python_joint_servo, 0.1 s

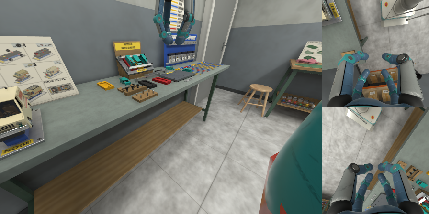R joints 90 81 -70 127 109 -89 80, 351 -278 253, 1 0 -100, 97 -24 0, 20, tips 0 -17 123, 17 0 123, 0 17 123, -16 0 123. L joints 117 81 -105 127 -68 74 -80, 354 277 240, 0 0 -100, -78 -62 -1, 44, tips 0 29 123, 29 0 123, 0 -28 123, -29 0 123. Torso joints 484. Base. Head -41 32. Camera 144 -59 250, 65 -55 -53, -65 -76 0
right.servo_j([1.577, 1.414, -1.230, 2.214, 1.896, -1.562, 1.389])
right.gripper.move(0.020)
right.move_thumb(0.000, -0.017, 0.123)
right.move_index(0.017, 0.000, 0.123)
right.move_middle(0.000, 0.017, 0.123)
right.move_ring(-0.016, 0.000, 0.123)
left.servo_j([2.037, 1.406, -1.841, 2.216, -1.191, 1.299, -1.400])
left.gripper.move(0.044)
left.move_thumb(0.000, 0.029, 0.123)
left.move_index(0.029, 0.000, 0.123)
left.move_middle(0.000, -0.028, 0.123)
left.move_ring(-0.029, 0.000, 0.123)
torso.move(0.484)
base.move(0.000, 0.000, 0.000)
head.move(-0.707, 0.557)

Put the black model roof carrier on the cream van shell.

right.servo_j([1.577, 1.411, -1.231, 2.210, 1.895, -1.563, 1.388])
right.move_index(0.016, 0.000, 0.123)
right.move_middle(0.000, 0.016, 0.123)
left.servo_j([2.035, 1.404, -1.841, 2.212, -1.191, 1.299, -1.403])
left.move_middle(0.000, -0.029, 0.124)
base.move(-0.030, 0.006, -0.101)
